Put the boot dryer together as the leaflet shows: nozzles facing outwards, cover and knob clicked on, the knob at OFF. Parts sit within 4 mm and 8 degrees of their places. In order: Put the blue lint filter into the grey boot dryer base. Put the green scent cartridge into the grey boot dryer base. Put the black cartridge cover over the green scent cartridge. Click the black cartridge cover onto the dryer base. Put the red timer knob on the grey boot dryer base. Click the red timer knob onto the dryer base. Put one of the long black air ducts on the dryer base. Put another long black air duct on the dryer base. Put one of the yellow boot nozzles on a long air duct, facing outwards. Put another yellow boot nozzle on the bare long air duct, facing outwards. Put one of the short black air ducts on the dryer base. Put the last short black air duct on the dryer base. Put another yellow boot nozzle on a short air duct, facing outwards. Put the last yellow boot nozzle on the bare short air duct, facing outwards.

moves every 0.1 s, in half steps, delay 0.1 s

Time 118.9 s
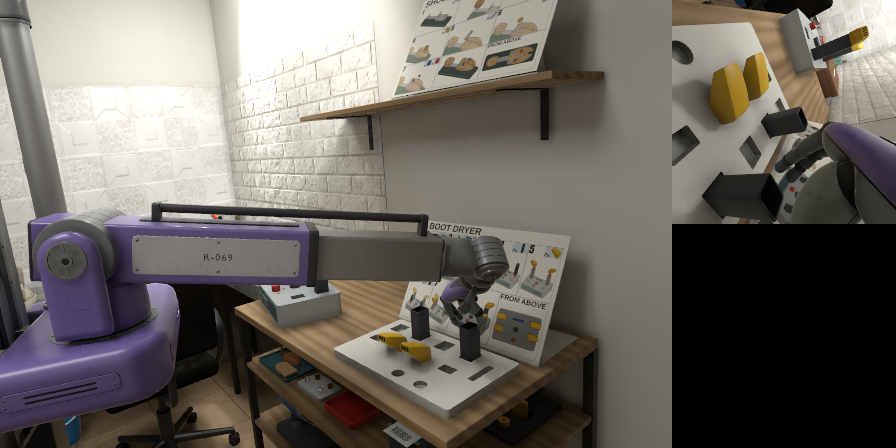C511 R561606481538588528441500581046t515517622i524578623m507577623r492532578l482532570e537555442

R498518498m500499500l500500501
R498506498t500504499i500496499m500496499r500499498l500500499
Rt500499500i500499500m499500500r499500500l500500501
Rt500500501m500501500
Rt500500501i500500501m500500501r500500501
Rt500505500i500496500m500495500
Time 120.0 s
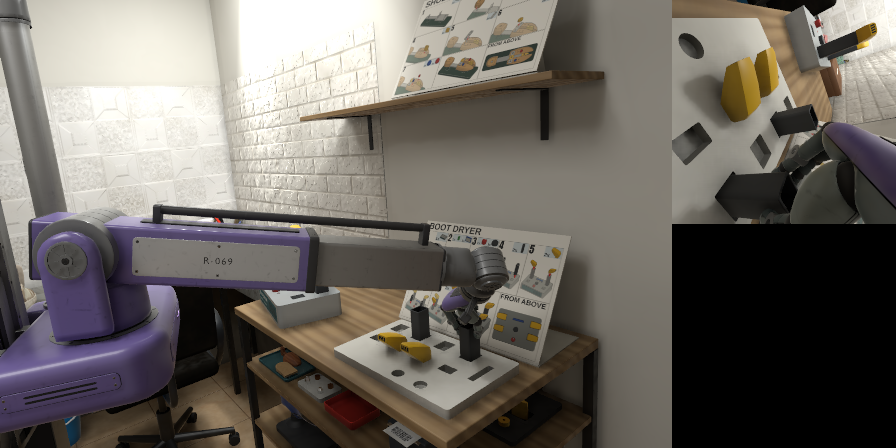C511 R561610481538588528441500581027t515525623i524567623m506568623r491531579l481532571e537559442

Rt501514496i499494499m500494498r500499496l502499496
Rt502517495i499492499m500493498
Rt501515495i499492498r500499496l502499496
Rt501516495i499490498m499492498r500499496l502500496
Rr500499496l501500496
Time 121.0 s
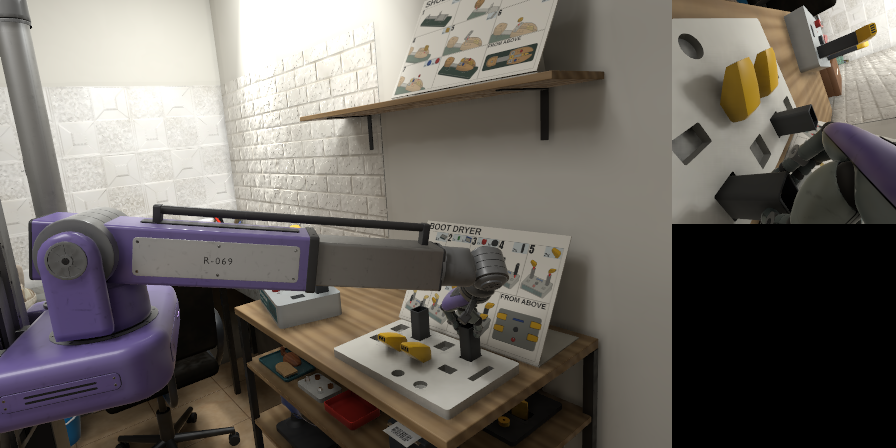C511 R561608481538588528441500581025t515527622i524566623m507567623r492529569l484530559e537558442

R470446519496502500500
R443446537494502503500r500500496l500501499
R420454550494502503500
R411464554494504503500
R405472555492506503500
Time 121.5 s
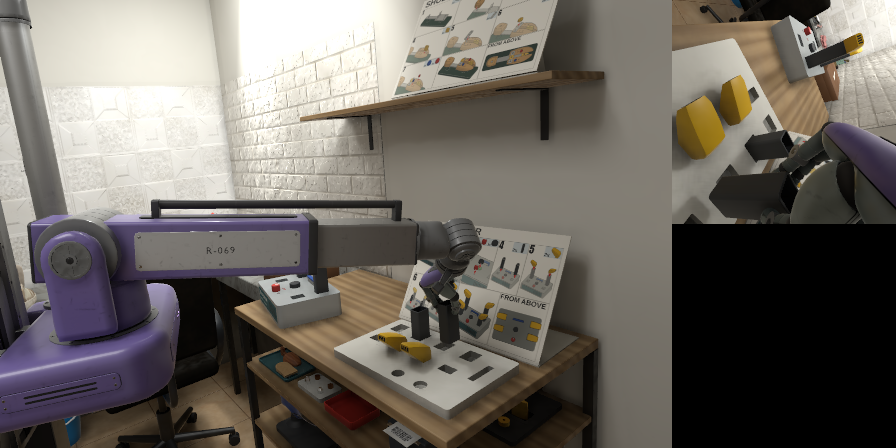C511 R546597490537590523443503582025t515527622i524566623m507567623r492528565l483531557e522546452

R403476557492504503500
R403480557494504503500
R405484557494506503500
R409486561494506503500
R410488567494506503500
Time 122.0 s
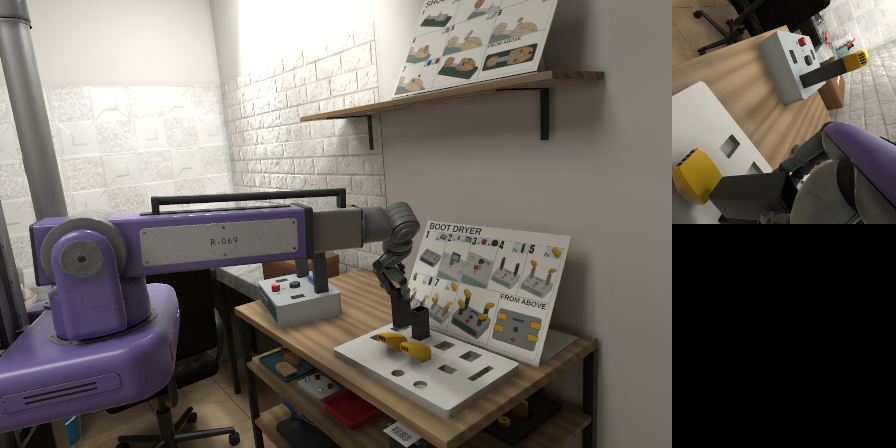C511 R522592505537592514447508584025t515527622i524566623m507567623r492528565l483531557e498540466

R414492572496508500500
R417496576498508500500
R421500576498506500500
R418502574496504502500
R414504568496504502500
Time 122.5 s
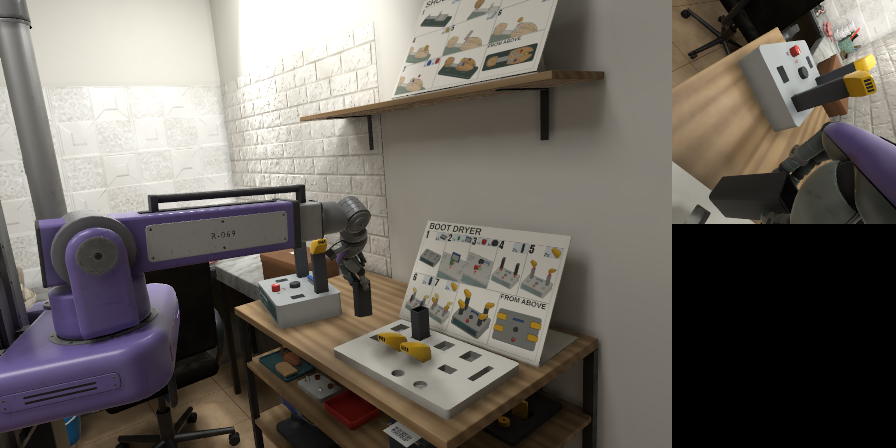C511 R500592525537593508452512587025t515527622i524566623m507567623r492528565l483531557e478539483

R407506563498504502500
R407504559498504500500
R409500561500504500500
R412494568504506498500
R418486574508506497500
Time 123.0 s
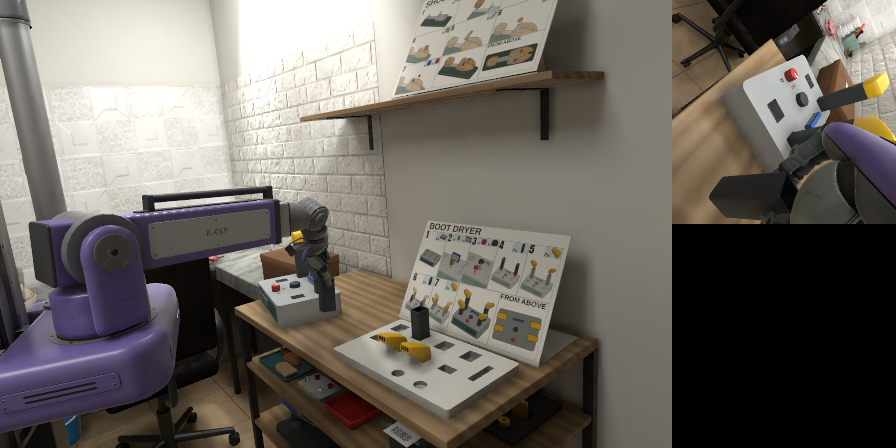C511 R477593542538593504457513589025t515527622i524566623m507567623r492528565l483531557e457539497

R427478579512506495500
R435476582516508495500
R441480582520508494500
R449486573520506494500
R463502556516502497500
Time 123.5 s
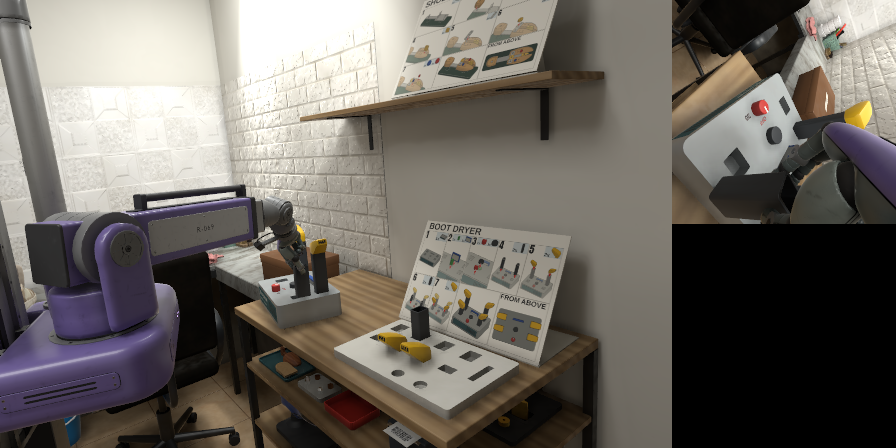C511 R460588563543589513463504593025t515527622i524566623m507567623r492528565l483531557e441538510

R477518534510502499500
R491516513506500499500
R498506502
hold
hold
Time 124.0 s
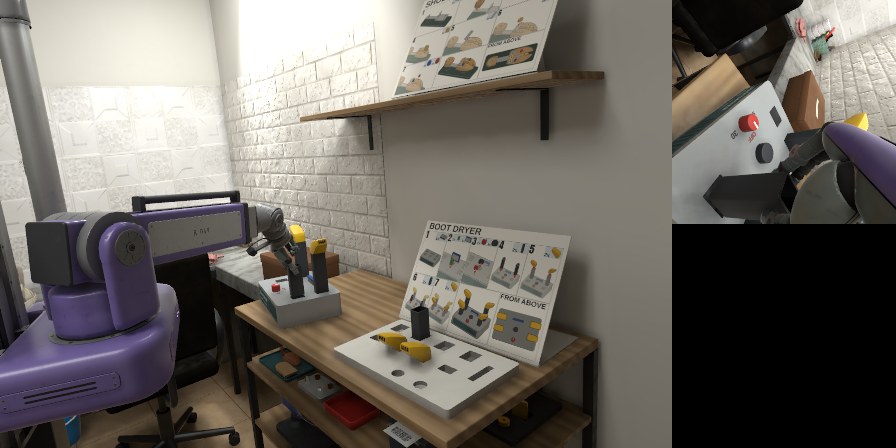C511 R457591568544588517464500593025t515527622i524566623m507567623r492528565l483531557e438542512

hold
hold
hold
R502498498
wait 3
R500502496502502502500
R499506494504502504500
R500510496
